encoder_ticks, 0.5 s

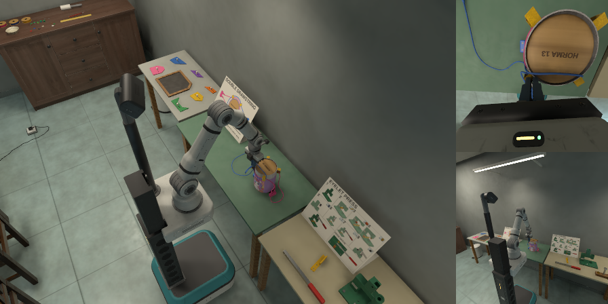R joints -5 31 119 0 29 -4, 513 42 199, 0 0 -100, 15 -99 0, 3. Torso joints 611. Base. Camera -224 -936 1718, 33 57 -76, 86 -52 -2
1988,2398,3408,2050,2383,2008,3,611,0,0,2048

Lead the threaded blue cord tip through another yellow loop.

1994,2439,3321,2047,2424,2210,0,611,0,0,2048
